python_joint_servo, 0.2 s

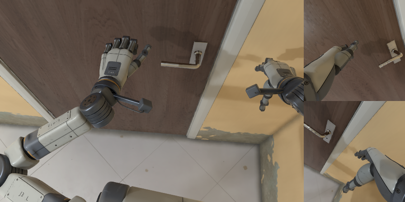R joints 58 57 -44 120 -125 88 -132, 463 -196 1104, 2 3 -100, 100 2 2, 96, tips 15 -12 123, 21 106 124, 4 106 125, -13 107 122, -28 104 102. L joints 46 64 -43 133 29 -64 64, 489 165 1136, 47 -17 -87, -88 2 -48, 0, tips 64 -96 80, 23 -80 105, 4 -84 111, -13 -78 105, -32 -68 91. Torso joints 662. Camera 90 76 1886, 37 3 -93, 8 -100 0
right.servo_j([1.017, 0.992, -0.763, 2.097, -2.179, 1.542, -2.297])
right.gripper.move(0.096)
right.move_thumb(0.015, -0.012, 0.123)
right.move_index(0.021, 0.106, 0.124)
right.move_middle(0.004, 0.106, 0.125)
right.move_ring(-0.013, 0.107, 0.122)
right.move_little(-0.028, 0.104, 0.102)
left.servo_j([0.809, 1.117, -0.748, 2.314, 0.514, -1.111, 1.120])
left.gripper.move(0.000)
left.move_thumb(0.064, -0.096, 0.080)
left.move_index(0.023, -0.080, 0.105)
left.move_middle(0.004, -0.084, 0.111)
left.move_ring(-0.013, -0.078, 0.105)
left.move_little(-0.032, -0.068, 0.091)
torso.move(0.662)

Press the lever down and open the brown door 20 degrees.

right.servo_j([0.941, 1.145, -0.697, 2.163, -2.085, 1.449, -2.330])
left.servo_j([0.584, 0.968, -0.806, 2.281, 0.009, -0.913, 1.234])
left.move_thumb(0.064, -0.096, 0.079)
left.move_index(0.023, -0.081, 0.106)
